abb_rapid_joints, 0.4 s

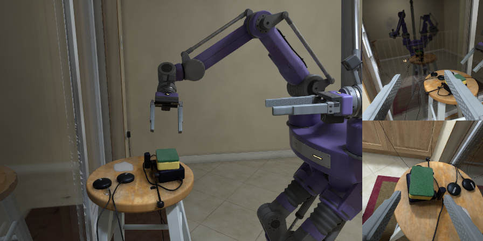R joints -4 35 113 46 76 84, 563 37 870, 9 72 -69, 100 -4 8, 80. L joints 53 4 146 93 70 86, 357 349 999, 95 -30 -10, -30 -95 -1, 80. Torso joints 261. Camera 638 872 1110, -14 -96 -25, -99 15 0
T_ROB_R: MoveAbsJ [-4.2,34.9,113.2,46.5,75.8,84.5], vmax, fine, tool0;
T_ROB_R: g_MoveTo 80.0;
T_ROB_L: MoveAbsJ [53.2,4.2,145.9,93.3,70.4,85.8], vmax, fine, tool0;
T_ROB_L: g_MoveTo 80.0;
Set_torso [260.6];

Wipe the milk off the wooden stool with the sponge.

T_ROB_R: MoveAbsJ [-9.8,39.4,108.1,39.0,76.9,91.8], vmax, fine, tool0;
T_ROB_L: MoveAbsJ [53.2,4.3,146.0,93.3,70.5,85.8], vmax, fine, tool0;
